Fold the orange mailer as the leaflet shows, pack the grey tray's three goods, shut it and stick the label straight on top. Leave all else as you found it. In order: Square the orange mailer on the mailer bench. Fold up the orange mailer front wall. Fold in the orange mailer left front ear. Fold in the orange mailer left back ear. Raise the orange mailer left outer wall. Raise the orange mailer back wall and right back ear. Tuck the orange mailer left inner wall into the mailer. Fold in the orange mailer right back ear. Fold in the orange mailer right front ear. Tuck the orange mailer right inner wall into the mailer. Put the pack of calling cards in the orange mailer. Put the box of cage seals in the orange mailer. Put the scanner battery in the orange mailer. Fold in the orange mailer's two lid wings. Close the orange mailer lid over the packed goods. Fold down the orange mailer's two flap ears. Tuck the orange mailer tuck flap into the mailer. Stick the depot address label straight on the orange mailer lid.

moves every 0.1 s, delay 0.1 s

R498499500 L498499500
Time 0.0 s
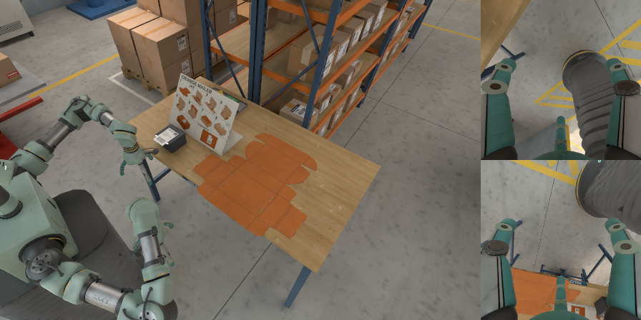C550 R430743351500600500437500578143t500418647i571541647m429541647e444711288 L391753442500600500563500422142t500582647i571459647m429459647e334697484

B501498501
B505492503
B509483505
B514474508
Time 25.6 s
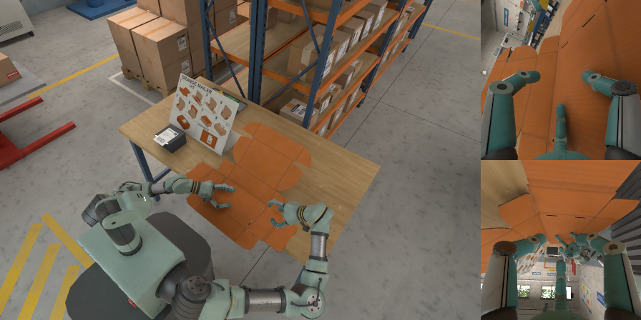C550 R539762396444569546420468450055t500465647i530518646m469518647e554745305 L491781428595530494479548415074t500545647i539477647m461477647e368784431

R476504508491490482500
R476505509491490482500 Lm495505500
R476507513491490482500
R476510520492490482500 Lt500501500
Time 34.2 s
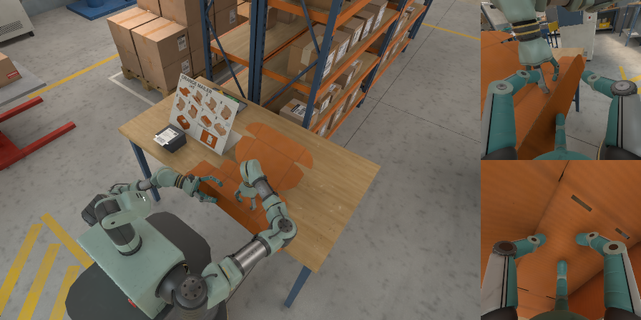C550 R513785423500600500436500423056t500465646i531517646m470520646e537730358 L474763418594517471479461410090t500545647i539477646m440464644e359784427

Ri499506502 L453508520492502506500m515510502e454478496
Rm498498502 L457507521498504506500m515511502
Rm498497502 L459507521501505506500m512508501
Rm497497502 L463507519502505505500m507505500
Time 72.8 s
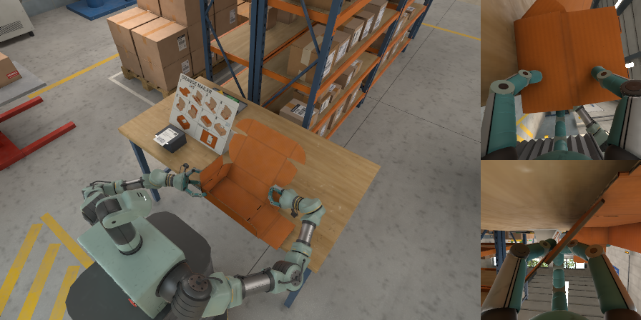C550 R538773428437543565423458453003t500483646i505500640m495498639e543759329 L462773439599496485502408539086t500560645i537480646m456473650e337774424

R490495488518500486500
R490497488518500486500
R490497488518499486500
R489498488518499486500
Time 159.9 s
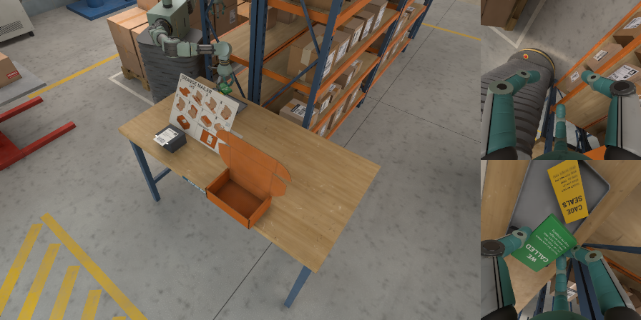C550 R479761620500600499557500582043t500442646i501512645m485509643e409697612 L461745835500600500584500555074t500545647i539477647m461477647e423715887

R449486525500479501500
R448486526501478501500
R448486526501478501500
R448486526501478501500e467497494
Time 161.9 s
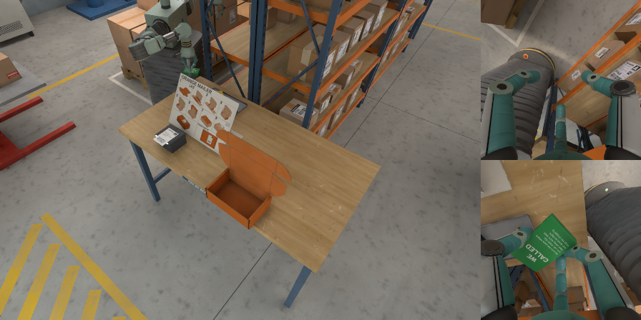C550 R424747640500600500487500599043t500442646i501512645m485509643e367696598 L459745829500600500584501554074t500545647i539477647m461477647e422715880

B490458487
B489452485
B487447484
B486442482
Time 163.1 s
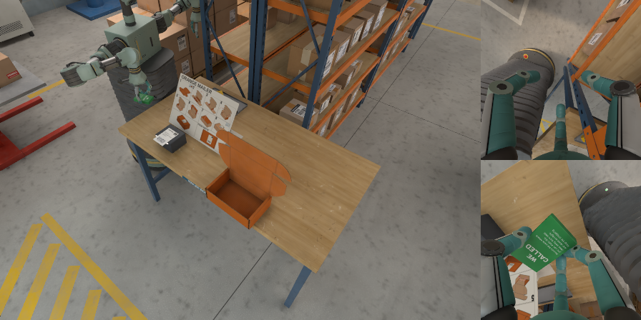C550 R363748571500600500503500600043t500442646i501512645m485509643e300696539 L428745751500600500592500539074t500545647i539477647m461477647e399716808

B483432478
B484434479
B484437480
B485441481
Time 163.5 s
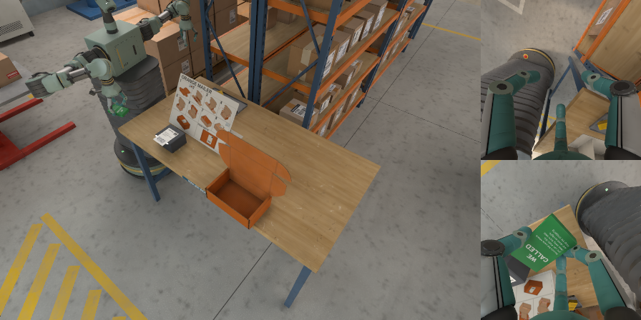C550 R335748546500600500510500599043t500442646i501512645m485509643e271696519 L412745721500600500594500533074t500545647i539477647m461477647e388716781

B487445483
B488450484
B489455486
B491461488
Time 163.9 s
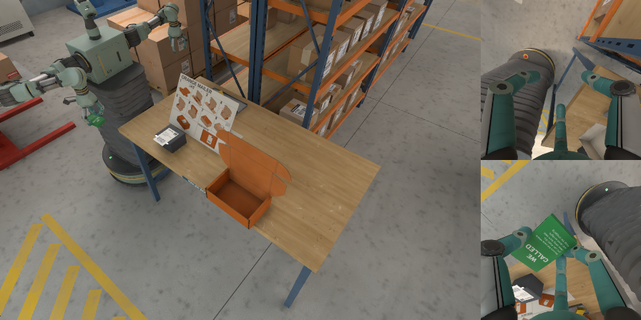C550 R311748527500600500515500599043t500442646i501512645m485509643e246696504 L397745698500600500596500528074t500545647i539477647m461477647e377716759

B493467490
B494474491
B495480493
B497487496
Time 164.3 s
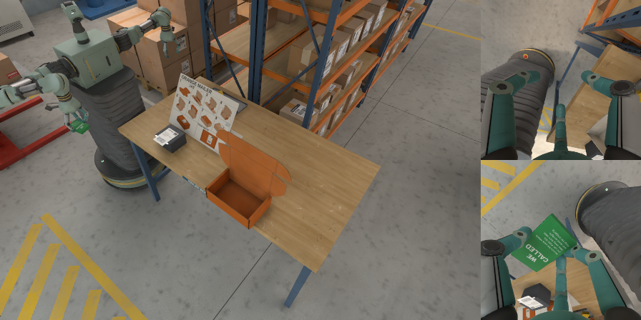C550 R296748517500600500519500598043t500442646i501512645m485509643e231696495 L388745685500600500597500525074t500545647i539477647m461477647e369716746

B499494499
hold
hold
hold
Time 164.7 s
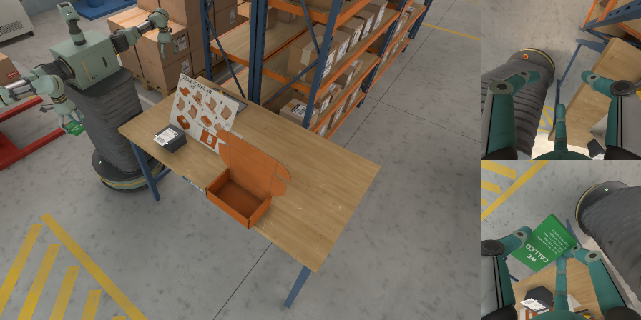C550 R293748514500600500519500598043t500442646i501512645m485509643e227696493 L386745682500600500597500524074t500545647i539477647m461477647e367716743

hold
hold
R508499506 L507498483500492500500
R518499513500501500500 L516499466500484500500
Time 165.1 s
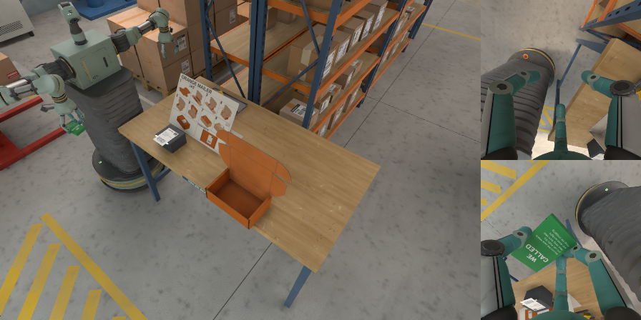C550 R293747515500600500519500598043t500442646i501512645m485509643e227696493 L386745682500600500597500524074t500545647i539477647m461477647e367716743

R526500518 L523499454500479500500
R528500519500501500500 L525499452500478500500
R526499520500501499500 L523499453500477500500
R524498520500502499500 L522498454499477499500
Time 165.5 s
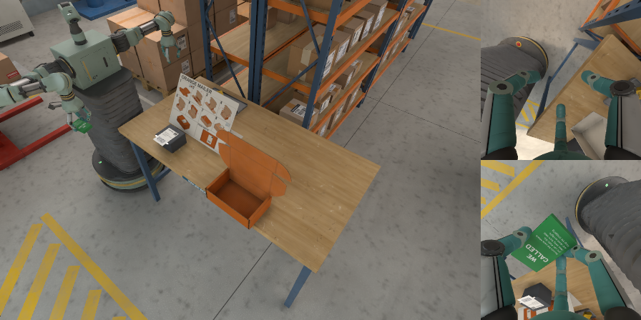C550 R302748520499600500520500598043t500442646i501512645m485509643e238691491 L394745668499600500589500545074t500545647i539477647m461477647e382712732

R524499519 L521498454499477499500
R525500519 L523498454499478499500
R526500519500501500500e538489503 L529502458500478500500
R526499519 L535505463500478500500
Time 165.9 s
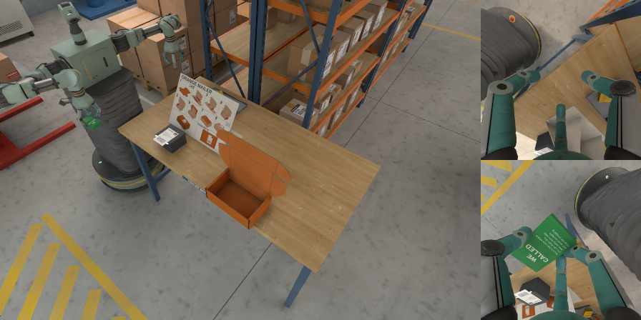C550 R310748526500600500522500598043t500442646i500512645m485509643e251687491 L401745653500600500575500566074t500545647i539477647m461477647e395710716

R525499519500501499500 L538508467500477499500
R525499519501501499500 L539508471499478499500
R525499519501502499500 L542510476499478499500
R525499519 L545512481500478499500
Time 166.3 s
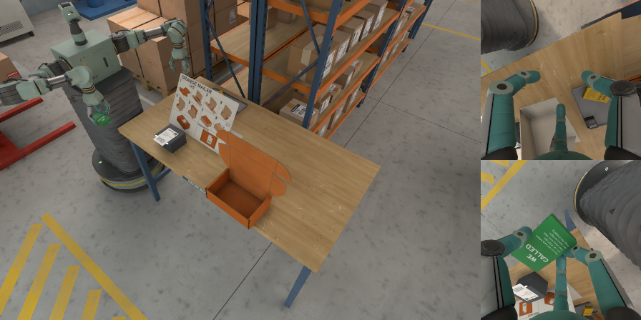C550 R321748533500600500523500597043t500442646i500512645m485509643e265684492 L416748637500600500550500587074t500545647i539477647m461477647e403711702

R525499519500501500500 L547515485500478499500
R525499519500501500500 L548515487500478499500
R525499519 L547515487500478499500
R525499519500501499500 L547514486500478499500
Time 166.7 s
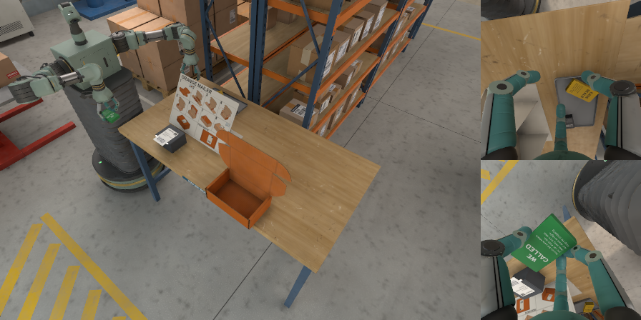C550 R331748540500600500525500597043t500442646i500512645m485509643e278683495 L433753630499600500523500597074t500545647i539477647m461477647e407714693

R525499518500501499500 L546514486500477499500
R525500518500502499500 L547514486500477499500
R525499518 L547514486499478499500
R524499517e528497516 L544513486499480499500
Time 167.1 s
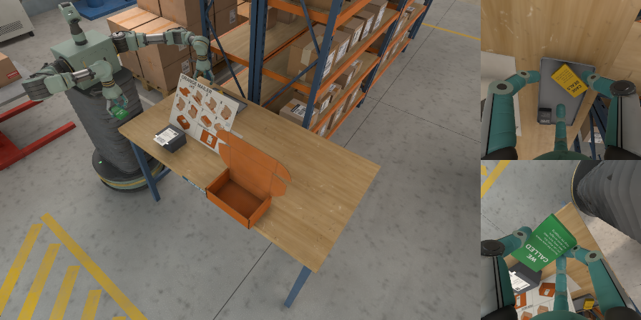C550 R341748547500600500526500596043t500442646i500512645m485509643e289682500 L451759625499600500494500600074t500545647i539477647m461477647e410716680

R515499512e516497509 L529508491500486499500e503498464
R506499506 Le501497480
hold
L498497500
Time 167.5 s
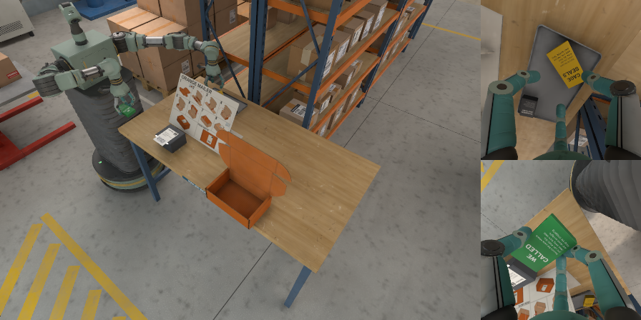C550 R348749551500600500527500596043t500442646i500512645m485509643e297681504 L463763621499600500475500597074t500545647i539477647m461477647e411715667

hold
hold
hold
hold
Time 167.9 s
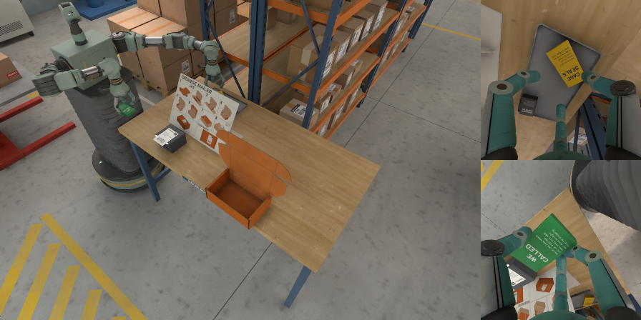C550 R348749552501600500527500596043t500442646i500512645m485509643e297681504 L463763621500600500475500597074t500545647i539477647m461477647e411715667

R498499499
R498499498 L497497499
hold
R499499499500501500500
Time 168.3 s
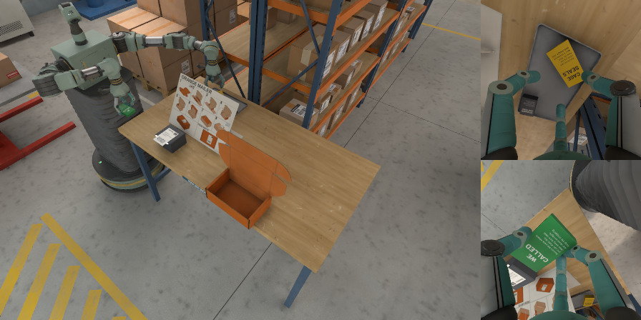C550 R348749551501600500527500596043t500442646i500512645m485509643e297681504 L463763621500600500475500597074t500545647i539477647m461477647e411715667

hold
hold
hold
Lt500521500
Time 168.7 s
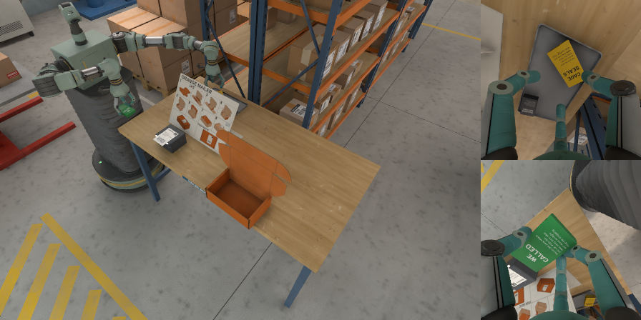C550 R348749551500600500528500596043t500442646i500512645m485509643e297681504 L463763621500600500475500597074t500545647i539477647m461477647e411715667

hold
hold
hold
hold
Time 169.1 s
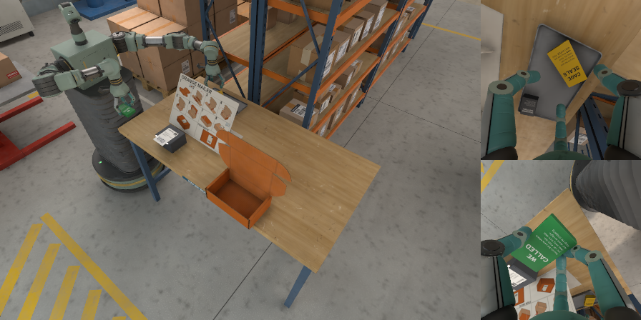C550 R348749551500600500528500596043t500442646i500512645m485509643e297681504 L463763621500600500475500597087t500564647i539477647m461477647e411715667

hold
R498498500
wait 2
L499520499
L499541499500501500500
L499551499
L499542499
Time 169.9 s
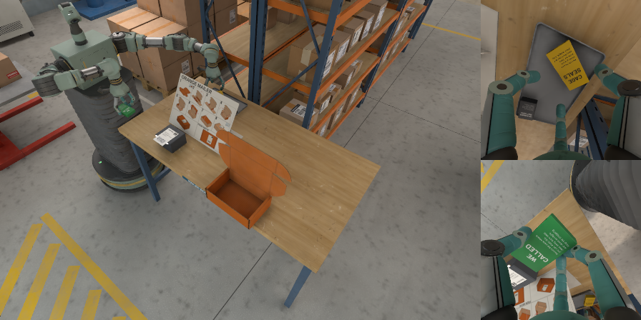C550 R348748551500600500528500596043t500442646i500512645m485509643e296681504 L463770621500600500476500597088t500566647i539477647m461477647e411719667

L499530500
L498519500
L498510500
hold
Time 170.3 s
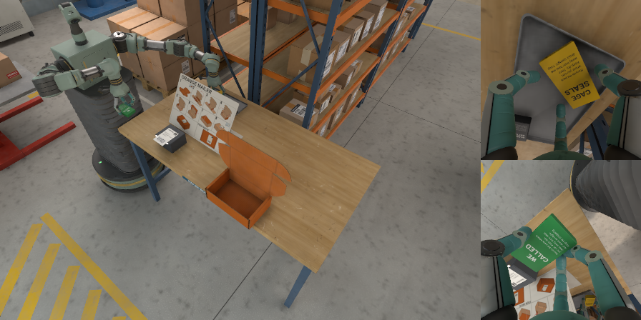C550 R348749551500600500528500596043t500442646i500512645m485509643e296681504 L464783620499600500476500597088t500566647i539477647m461477647e410727667

hold
hold
Lt500490500i496502500m504502500
Lt500489500i496503500m505503500
Lt500490499i496503500
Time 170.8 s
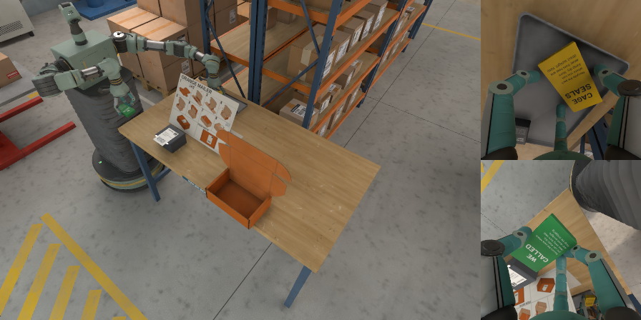C550 R348749551500600500528500596043t500442646i500512645m485509643e296681504 L464784620500600500476500597085t500563647i538478647m461478647e410728667

Lt500494500i496503500m505503500
Lt500495500i496502500m505503500
Lt500495500i496502500m505503500
Lt500500499i496502500m505503500
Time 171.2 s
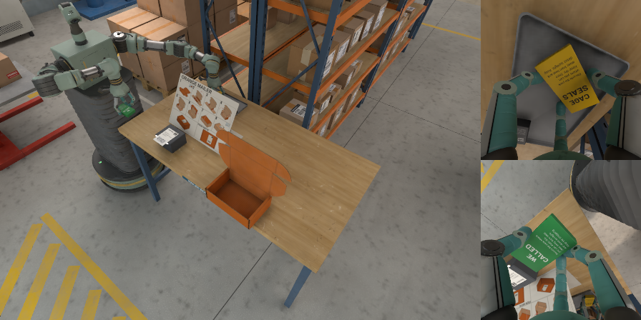C550 R348749551500600500528500596043t500442646i500512645m485509643e296681504 L463784620500600500476500597071t500553647i534481647m466480647e410728667

L498498500t500501500i496503500m502501500
Li496503500m500500499
Li496503500
Li495503500
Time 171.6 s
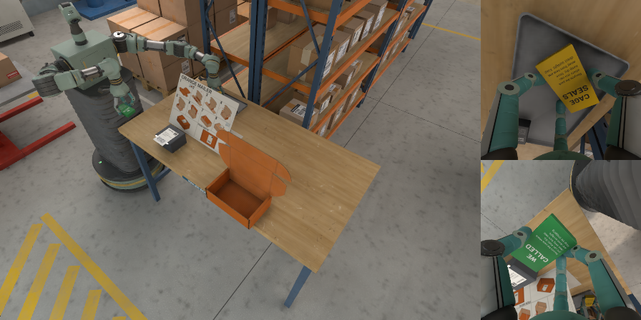C550 R348749551500600500528500596043t500442646i500512645m485509643e296681504 L463784620500600500476500597065t500553647i530483647m470483647e410728667

Li495503500
Li495503500
Lt500500499i495504500
Li495504499
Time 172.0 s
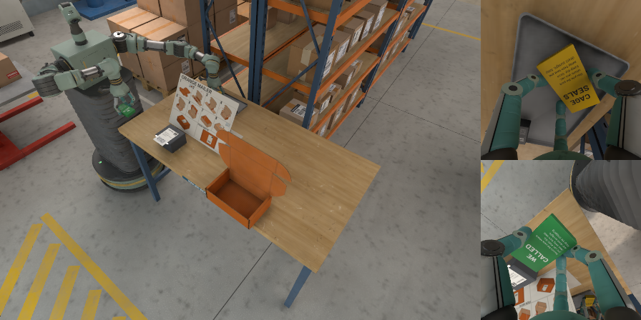C550 R348749551500600500528500596043t500442646i500512645m485509643e296681504 L463784620500600500476500597063t500554647i526484647m470482646e410728667

Lt500499500i494505499
Li494505499
hold
Lt500498500i494505499
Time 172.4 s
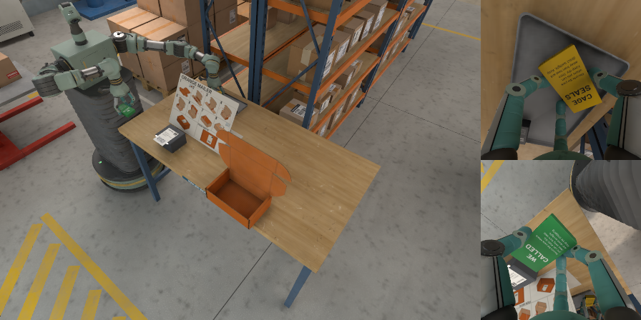C550 R348749551500600500528500596043t500442646i500512645m485509643e296681504 L463784620500600500476500597061t500556646i521486648m470482646e410728667

Li494505499
Li494505499
Lt500498500i493506498
hold
Lt500498500i493506498
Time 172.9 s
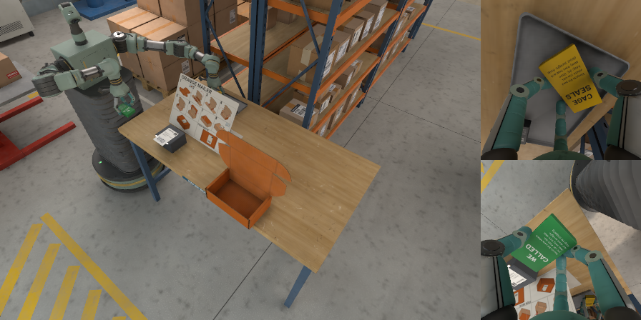C550 R348749551500600500528500596043t500442646i500512645m485509643e296681504 L463784620500600500476500597059t500556646i518487648m470482646e410728667

hold
Lt500498500i494506498
Li494507498
hold
Li494507498
